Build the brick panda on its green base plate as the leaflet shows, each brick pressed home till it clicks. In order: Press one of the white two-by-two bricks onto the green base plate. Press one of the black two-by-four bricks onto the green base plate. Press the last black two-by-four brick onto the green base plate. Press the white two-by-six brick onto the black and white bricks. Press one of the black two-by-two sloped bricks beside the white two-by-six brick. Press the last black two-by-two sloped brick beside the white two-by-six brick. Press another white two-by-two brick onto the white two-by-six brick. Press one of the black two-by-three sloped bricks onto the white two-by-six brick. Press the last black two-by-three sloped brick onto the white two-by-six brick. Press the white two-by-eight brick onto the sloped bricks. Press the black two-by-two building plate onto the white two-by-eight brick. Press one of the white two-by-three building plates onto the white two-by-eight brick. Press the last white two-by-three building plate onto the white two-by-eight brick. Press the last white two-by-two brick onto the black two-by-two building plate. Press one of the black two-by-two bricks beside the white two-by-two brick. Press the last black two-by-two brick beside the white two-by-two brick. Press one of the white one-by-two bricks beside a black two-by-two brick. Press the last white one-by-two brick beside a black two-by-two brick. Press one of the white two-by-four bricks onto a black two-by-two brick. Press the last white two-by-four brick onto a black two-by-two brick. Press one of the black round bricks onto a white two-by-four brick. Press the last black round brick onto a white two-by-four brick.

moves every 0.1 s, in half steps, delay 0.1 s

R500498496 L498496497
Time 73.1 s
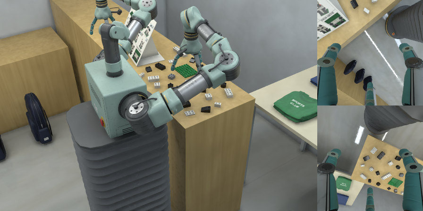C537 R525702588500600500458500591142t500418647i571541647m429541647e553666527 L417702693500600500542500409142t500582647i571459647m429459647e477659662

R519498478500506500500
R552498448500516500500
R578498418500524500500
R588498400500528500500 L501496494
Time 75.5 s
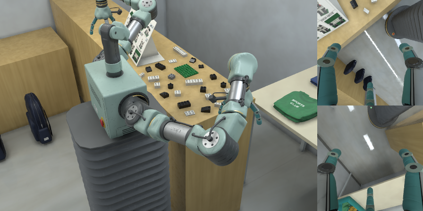C537 R557702486500600501548499588142t500418647i571541647m429541647e532675431 L417702692500600500542500409142t500582647i571459647m429459647e477660662

R466498422498522501500
R469498435498520501500
R472498451500516500500
R481498470
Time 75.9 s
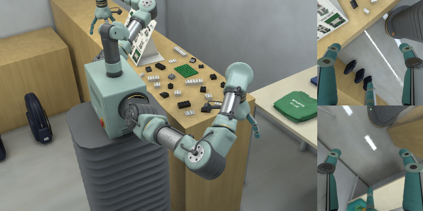C537 R552703473500600500559500581142t500418647i571541647m429541647e522679422 L417701692500600500542500409142t500582647i571459647m429459647e477660662

hold
R494496494
hold
hold
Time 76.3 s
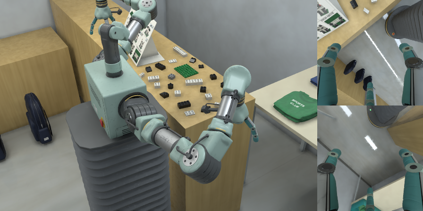C537 R550703471500600501561500579142t500418647i571541647m429541647e518680420 L417701692500600500542500409142t500582647i571459647m429459647e477660662

hold
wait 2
B500500499
B498503491
B496508477
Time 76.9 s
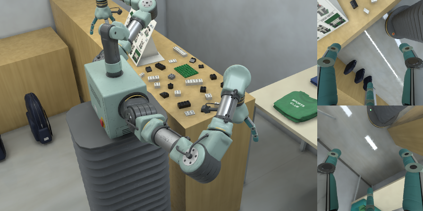C537 R550702471500600500561500579142t500418647i571541647m429541647e518680420 L417701692500600500542500409142t500582647i571459647m429459647e477660662

B493515461
B491520447
B488524436
B487527428
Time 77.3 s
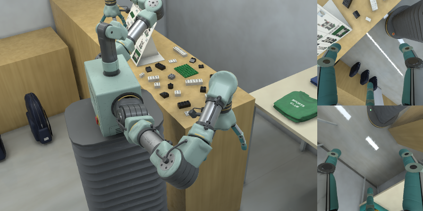C537 R536703462500600501570500571142t500418647i571541647m429541647e502680416 L430701698500600500531500405142t500582647i571459647m429459647e484660662

B487529424
B488529424
B488527427
B489524434
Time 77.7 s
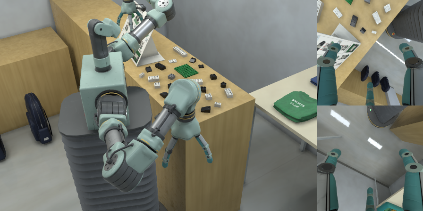C537 R507702453500600500584500555142t500418647i571541647m429541647e465680415 L454701706500600500510500401142t500582647i571459647m429459647e499660659

B490520444
B492515458
B495510473
hold
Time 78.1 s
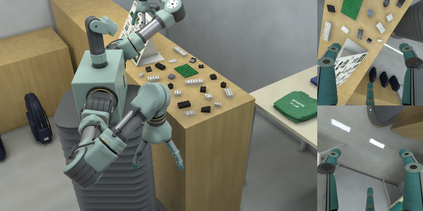C537 R486702450500600500591500542142t500418647i571541647m429541647e435680420 L472702709500600500495500400142t500582647i571459647m429459647e511660653

hold
hold
hold
hold
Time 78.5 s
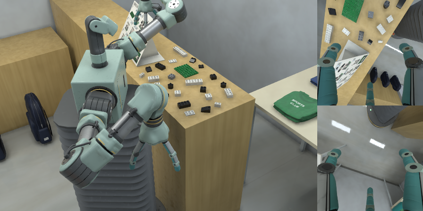C537 R487703450500600500591500541142t500418647i571541647m429541647e434680420 L473701708500600500495500400142t500582647i571459647m429459647e511660653

hold
hold
hold
hold
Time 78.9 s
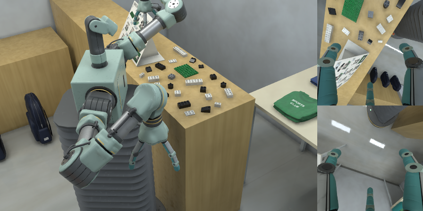C537 R486702450500600500591500541142t500418647i571541647m429541647e434680420 L472701708500600500495500400142t500582647i571459647m429459647e511660653

hold
hold
R496498500
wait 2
L495498501
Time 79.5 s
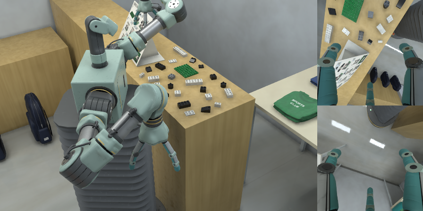C537 R486702450500600500591500541142t500418647i571541647m429541647e434680420 L473701708500600500495500400142t500582647i571459647m429459647e511660653

L493500500501500503500
L488500500500500507500
L483500502501500510500
L478500501502498513500e510528506
L474500501501498514500e513536510
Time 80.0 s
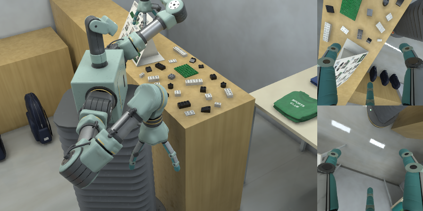C537 R486703450500600500591500541142t500418647i571541647m429541647e434680420 L471702708497600500495500400142t500582647i571459647m429459647e512661653

L469500501502498517500e514542512
R497496501 L467498502501498522500e514546512
L463496500502498524500e514550512
L462492499503498527500e514556512
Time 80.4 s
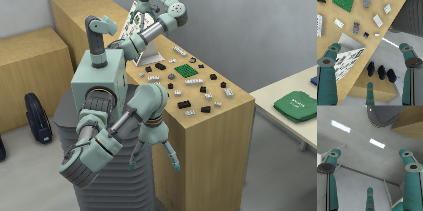C537 R487702450500600500591500541142t500418647i571541647m429541647e434680420 L466702708487599501496501400142t500582647i571459647m429459647e513667656

L459490495502498529500e512560516
L456486493503498532500e511566518
L454484492503498534500e508568518
L455478490504496537500e506578522
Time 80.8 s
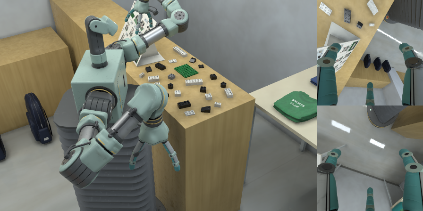C537 R487702450500600500591500541142t500418647i571541647m429541647e434680420 L459700708470595503497502400142t500582647i571459647m429459647e515677659

L456474488503496539500e504582521
L460470486504496541500e498582524
L462466482502496545500e493584524
L466460478503494548500e488592525
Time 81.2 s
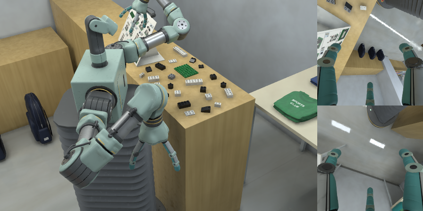C537 R487702450500600500591500541142t500418647i571541647m429541647e434679420 L452696706450586504498504400142t500582647i571459647m429459647e516689663

L471454474504494549500e481594528
L479450469503494550500e477594528
L485450466503494550500e473592526
L494452462504492553500e465596528
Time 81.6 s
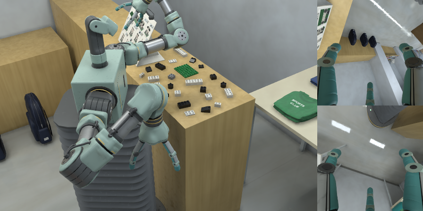C537 R487702450500600500591500541142t500418647i571541647m429541647e434679420 L446688701427569504500506400142t500582647i571459647m429459647e513705668

L503450458505492556500e457594531
L514450455505490556500e450592531
L523454451504490558500e443590532
L533460447505490559500e438582531
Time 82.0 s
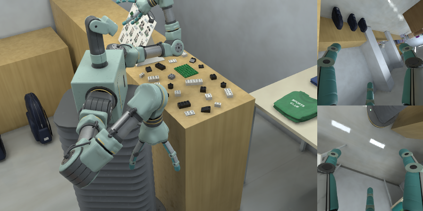C537 R487702450500600500591500541142t500418647i571541647m429541647e434679420 L447678693407538501502509400142t500582647i571459647m429459647e503724675

L541466445507490560500e431580532
L549474443507490560500e425572533
L556484440507488560500e421564533
L559496437510488559500e416558534
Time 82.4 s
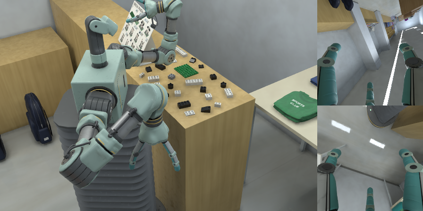C537 R487702450500600500591500541142t500418647i571541647m429541647e434679420 L454672684400503497503514401142t500582647i571459647m429459647e491738680

L564508437510488559500e412550532
L565520436512488560500e409542533
L565534436513488561500e408534532
L561548431519486559500e405524533
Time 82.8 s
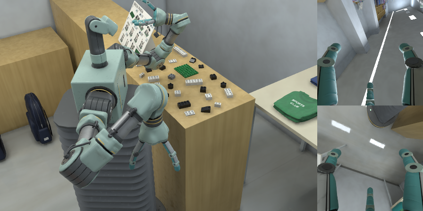C537 R487702450500600500591500541142t500418647i571541647m429541647e434679420 L464672674404473491504520402142t500582647i571459647m429459647e479744685

L556560419532484557500e405510537
L549578392560478556500e408488544
L538592365595476543500e429464547
L528598355620476523500e463444544
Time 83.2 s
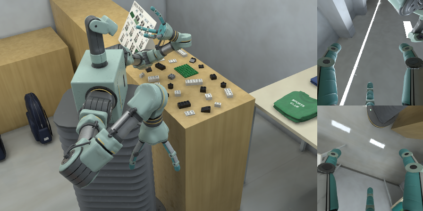C537 R487702450500600500591500541142t500418647i571541647m429541647e434679420 L475681659421444475502538408142t500582647i571459647m429459647e462747691

L523596363629478500500e500430537
L524594382622476480500
L523588407605478466500e541424521
L520580433582486455500e540426519
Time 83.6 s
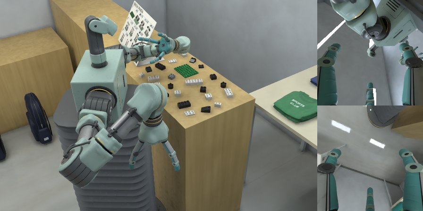C537 R486702450500600500591500541142t500418647i571541647m429541647e434679420 L480699635431472434507589455142t500582647i571459647m429459647e459736698

L513570454564494449500e538430515
L506564473549502447500e532432512
L505560487543506446500e523434513
L507558500539508449500e517440510
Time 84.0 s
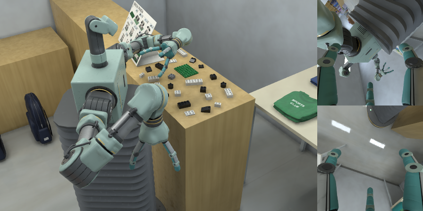C537 R487702450500600500591500541142t500418647i571541647m429541647e434679420 L483714625433521428534594496142t500582647i571459647m429459647e465724701

L510556510536508449500e511442509
L512552519534510453500e507446508
L516548525533510454500e502450508
L517542531532510456500e501452505
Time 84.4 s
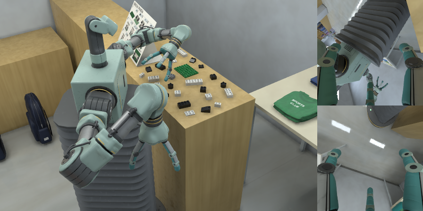C537 R487702450500600500591500541142t500418647i571541647m429541647e434679420 L485725626441554440560579512142t500582647i571459647m429459647e467714702

L518538536531510458500e492456509
L518534541530510460500e488458509
L519530543529510461500e490462506
L519526543528510463500e487468506
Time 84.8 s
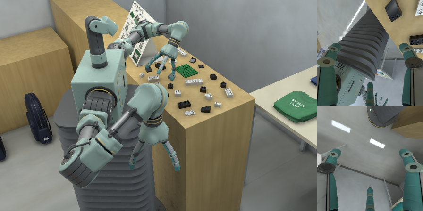C537 R487702450500600500591500541142t500418647i571541647m429541647e434679420 L489734633456579457580556521142t500582647i571459647m429459647e465705704

L521522544526510467500e487472506
L519518543525510468500e487476506
L518514545523510472500e485480505
L517510542522510474500e483482506
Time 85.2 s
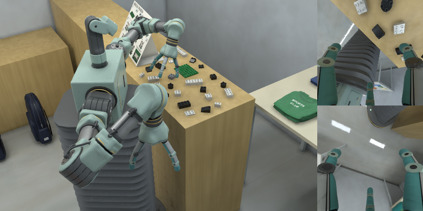C537 R487702450500600500591500541142t500418647i571541647m429541647e434679420 L493738640469591471590538523142t500582647i571459647m429459647e463701705

Re500498500 L515508541519508474500e481482505
L515506539518508476500e480486502
L512506535516508479500e482490503
L512502532515508481500e486494501
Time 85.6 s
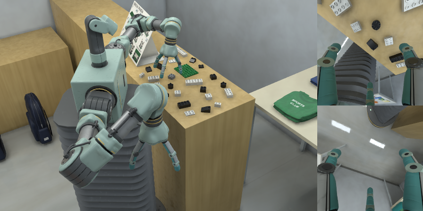C537 R487703450500600500591500541142t500418647i571541647m429541647e434679420 L497740648484598485596519521142t500582647i571459647m429459647e458698706

L511500529514506483500e487494502
L510500527513506485500e487496502
L508500523511504488500e491496499
L507500520510504490500e492496502
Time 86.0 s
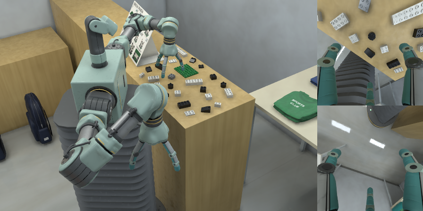C537 R487702450500600500591500541142t500418647i571541647m429541647e434679420 L499741653492599493598509519142t500582647i571459647m429459647e456697707

L503498518508504491500e492498502
L503498515507504492500e490498501
L502498513506502494500
L502498508505502496500
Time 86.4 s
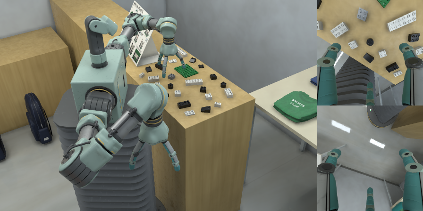C537 R487702450500600500591500541142t500418647i571541647m429541647e434679420 L501741656498600498599503517142t500582647i571459647m429459647e455696707

hold
hold
hold
hold
L497498501
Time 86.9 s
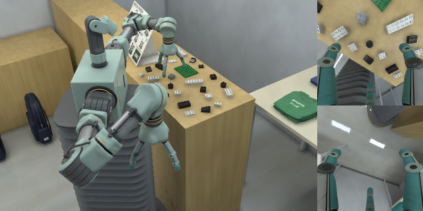C537 R487702450500600500591500541142t500418647i571541647m429541647e434679420 L501741657499600500599501516142t500582647i571459647m429459647e454696707

L496496500
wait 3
L509494533501496498500
L520490565499494497500
L533486600498490499500
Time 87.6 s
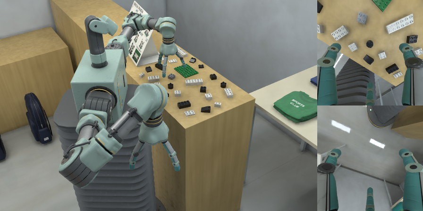C537 R487702450500600500591500541142t500418647i571541647m429541647e434679420 L501741658500600500599500516142t500582647i571459647m429459647e454696707

L538486614498488499500
L538488614500488500500
L535494603503490499500
L526504579503492499500
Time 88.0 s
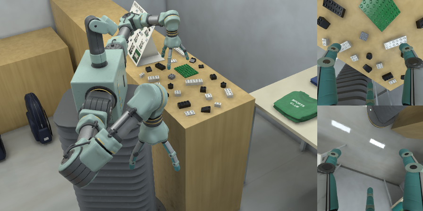C537 R486702450500600500591500541142t500418647i571541647m429541647e434679420 L508739676500600499597500522142t500582647i571459647m429459647e447697708

L516514556503494499500
L508512530501496498500
hold
hold
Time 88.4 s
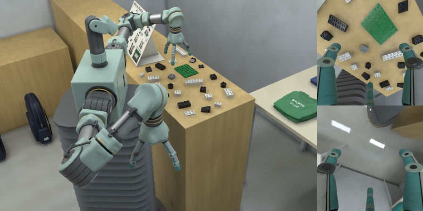C537 R487702450500600500591500541142t500418647i571541647m429541647e434679420 L512741687500600500596500526142t500582647i571459647m429459647e446697709

hold
L498498499
hold
L508496509500508500500
L528494528500520500500
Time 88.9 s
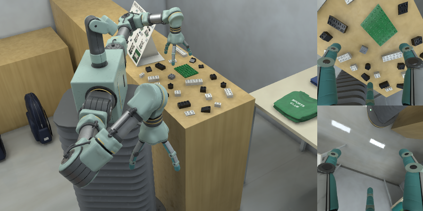C537 R487702450500600500591500541142t500418647i571541647m429541647e434679420 L512741688501600500596500526142t500582647i571459647m429459647e446697709

L551490548500538500500
L567488564500552500500
L576488572502564501500
Re500500500 L579488575503568499500e572486484
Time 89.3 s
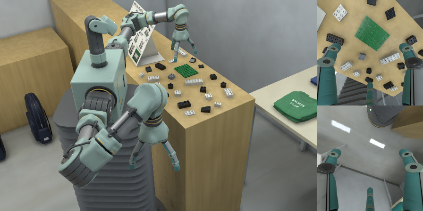C537 R486702450500600500591500541142t500418647i571541647m429541647e434679420 L521740696500600499600500504142t500582647i571459647m429459647e452697708

L575490571503566499500
L567492564501558498500
L552500551501548498500
L536510537501536498500
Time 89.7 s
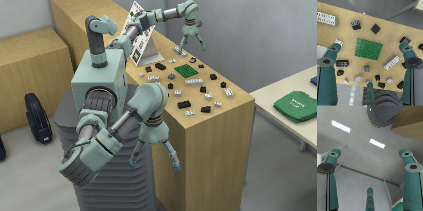C537 R487702450500600500591500541142t500418647i571541647m429541647e434679420 L534739708500600499595500468142t500582647i571459647m429459647e464694705

L521514524503524499500
L509510512503512499500
hold
L498498499
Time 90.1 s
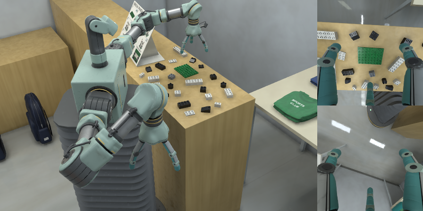C537 R487702450500600500591500541142t500418647i571541647m429541647e434679420 L538741712500600500589500455142t500582647i571459647m429459647e469694703

hold
hold
hold
L498496467500514500500
L499494433500528500500
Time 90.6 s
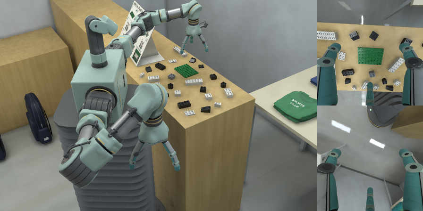C537 R487702450500600500591500541142t500418647i571541647m429541647e434679420 L538741712500600500589500455142t500582647i571459647m429459647e469694703

L502492397500546500500
L502490381500556500500
L502490372498562499500
L500492371498566499500
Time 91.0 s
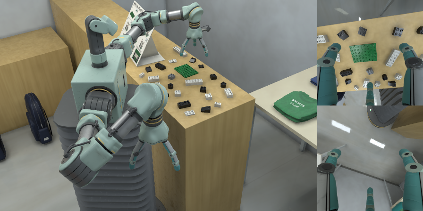C537 R487702450500600500591500541142t500418647i571541647m429541647e434679420 L539740698500600500577500436142t500582647i571459647m429459647e469694703

L500492371498566499500
L500492371500566500500
L500492371499566502500
L500492371499566502500
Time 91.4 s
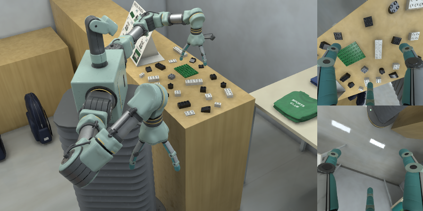C537 R487702450500600500591500541142t500418647i571541647m429541647e434679420 L539739676501600500547500412142t500582647i571459647m429459647e474693701

L502492372499566502500
L502492372498566499500
L502492372498566499500
L499494373498564499500
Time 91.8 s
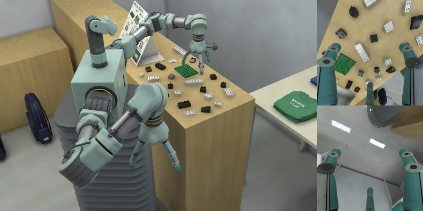C537 R487702450500600500591500541142t500418647i571541647m429541647e434679420 L540739654500600500510500400142t500582647i571459647m429459647e484692695

L499496382500560500500
L500500396500552500500
L499510421500540500500
L499518446497530501500
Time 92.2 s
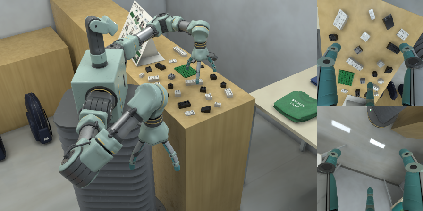C537 R487702450500600500591500541142t500418647i571541647m429541647e434679420 L540738633500600500473500404142t500582647i571459647m429459647e496690687

L498516471
hold
L498500499500502500500
hold
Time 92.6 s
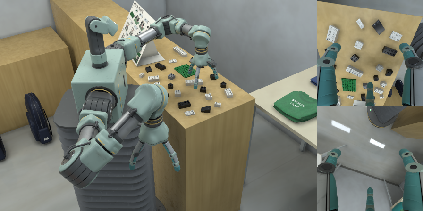C537 R487702450500600500591500541142t500418647i571541647m429541647e434679420 L540741626499600499461499408142t500582647i571459647m429459647e500691683

hold
E502500
E519498
E549495
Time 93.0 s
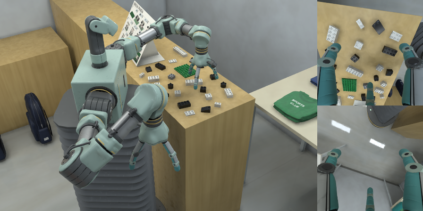C537 R487702450500600500591500541142t500418647i571541647m429541647e434679420 L540741626499600500461500408142t500582647i571459647m429459647e500691683

E581492
E603490
E603489
E582491
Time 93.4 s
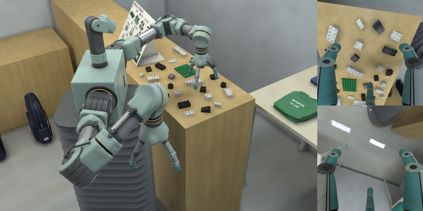C537 R487702450500600500591500541142t500418647i571541647m429541647e434679420 L540741626499600500461500408142t500582647i571459647m429459647e500691683

hold
hold
hold
hold
